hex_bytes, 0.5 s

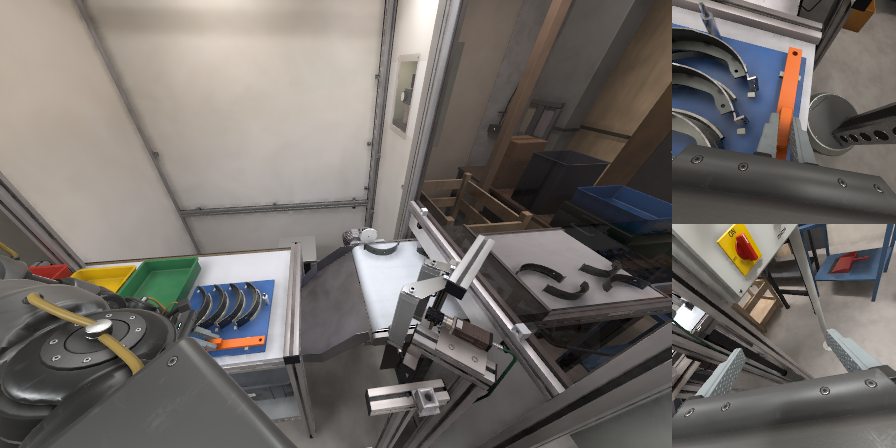R 461 625 -111, 48 50 72, 71 25 -65, 110. L -355 650 327, 67 74 7, 11 0 -99, 15. Base. Head 34 36. Camera 695, 0 58 81, 100 0 0

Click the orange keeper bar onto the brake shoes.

800800800800800800000A0472B5C4800800800FFF800800800800800
